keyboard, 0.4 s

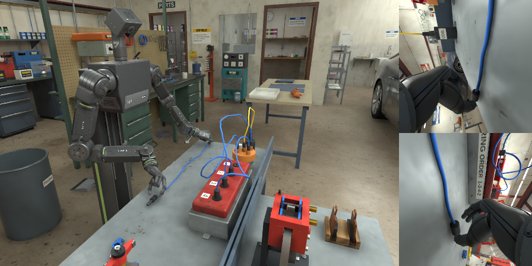R -204 616 926, -21 67 -71, 92 -11 -38, 37, tips 13 15 104, 20 64 105, 5 64 105, -8 34 56, -18 33 50. L 48 619 1523, 33 65 69, -92 6 38, 20, tips 13 -17 104, 13 -62 106, 5 -36 62, -8 -34 56, -18 -33 50. Base. Camera 647, -1 35 94, 100 2 0

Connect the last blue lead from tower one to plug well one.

R> a1 f7 s3 x1 L> d1 f7 w2 x1
